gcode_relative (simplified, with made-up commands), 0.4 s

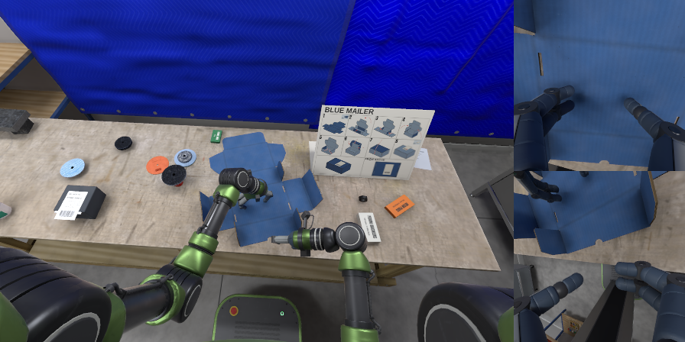R 330 -79 1003, 17 40 -90, 7 -92 -39, 40, tips 0 -29 130, 12 28 130, -12 28 131. L 509 32 923, 4 3 -100, 28 -96 -2, 70, tips 0 44 144, 12 -43 145, -12 -43 145. Base. Head 3 57. Camera 102 3 1792, 54 3 -84, 5 -100 0

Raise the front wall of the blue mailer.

T1 G91 G1 X-3.0 Y-0.4 Z-0.1 A0.2 B-0.3 C-0.2 S40.3
T2 G91 G1 X-1.5 Y-0.7 Z-5.3 A0.0 B-0.3 C-1.5 S69.9
